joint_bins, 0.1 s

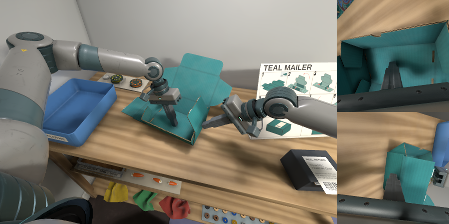R joints 81 33 -86 113 85 -49 85, 553 64 65, 7 66 -75, 8 74 67, 0. L joints 98 50 -109 112 103 -59 51, 553 196 15, -2 -37 -93, 8 93 -37, 0. Torso joints 576. Base. Head 24 44. Camera 128 46 526, 66 28 -70, 40 -92 1

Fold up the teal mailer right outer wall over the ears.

130 133 127 132 128 125 129 0 128 128 128 128 128 128 128 0 128 128 128 128 128 128
